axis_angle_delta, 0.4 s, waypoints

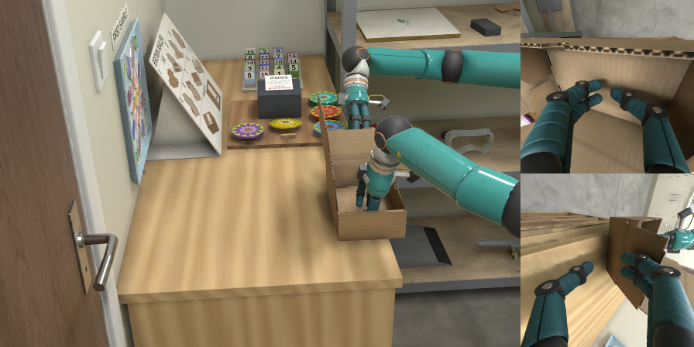R 595 -201 66, 9 78 -62, -13 62 77, 38, tips 0 -28 145, 12 28 146, -12 27 146. L 604 12 23, 14 -39 -91, 7 92 -38, 11, tips 0 13 144, 12 -15 147, -12 -14 146. Base. Camera 820 1253 801, 0 -88 -48, -100 2 -4

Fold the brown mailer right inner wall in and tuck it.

right position: 0.3 4.4 1.3; rotation: -0.95 0.07 -0.30 1.4; gripper: 4.0; thumb: 0.0 -0.1 0.0; index: 0.0 -0.1 0.0; middle: 0.0 0.2 0.1
left position: 0.0 0.5 -1.6; rotation: 0.73 0.68 0.07 1.1; gripper: 4.0; thumb: 0.0 2.9 0.6; index: 0.0 0.0 0.0; middle: 0.0 0.0 0.1
base: 0.0 0.0 0.0
